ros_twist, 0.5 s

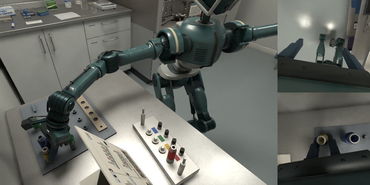R 362 -822 48, 20 -42 -89, -90 -44 0, 25. L 377 177 289, 0 0 -100, 0 -100 0, 110. Base. Camera 775 -654 606, -72 28 -63, 35 94 3

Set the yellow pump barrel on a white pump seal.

right_twist: {linear: {x: 0.006, y: 0.022, z: 0.158}, angular: {x: 0.01, y: 0.00, z: 0.07}}
right_gripper: {position: 0.000}
left_twist: {linear: {x: 0.000, y: 0.000, z: 0.000}, angular: {x: 0.00, y: 0.00, z: 0.00}}
left_gripper: {position: 0.110}
cmd_vel: {linear: {x: 0.000, y: 0.000}, angular: {z: 0.000}}
